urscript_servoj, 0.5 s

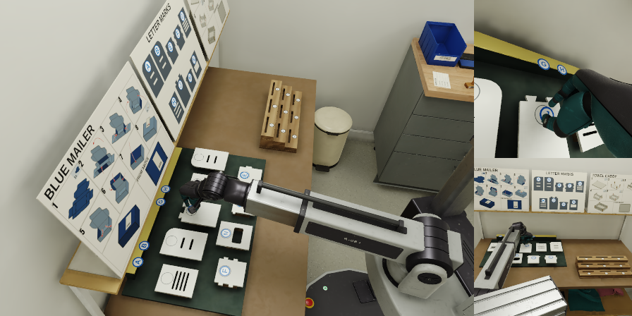R joints 28 92 135 -17 -59 30, 673 -367 67, 2 1 -100, 59 -81 0, 2, tips 15 32 122, 16 63 122, 7 36 87, -9 31 78, -18 32 70. Torso joints 546. Base. Camera 676 371 1139, -14 -65 -75, -98 18 3
servoj([0.4897, 1.6043, 0.135, -0.2899, -1.0216, 0.5316])
rq_move(248)
set_thumb([0.015, 0.032, 0.122])
set_index([0.016, 0.063, 0.122])
set_middle([0.007, 0.036, 0.087])
set_ring([-0.009, 0.031, 0.078])
set_little([-0.018, 0.032, 0.070])
set_torso([0.546])
set_base([0.000, 0.000, 0.0000])

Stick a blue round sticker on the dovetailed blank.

servoj([0.4254, 1.6078, 0.170, -0.5222, -1.2926, 1.0913])
rq_move(249)
set_ring([-0.009, 0.031, 0.077])
set_base([0.000, 0.000, 0.0001])
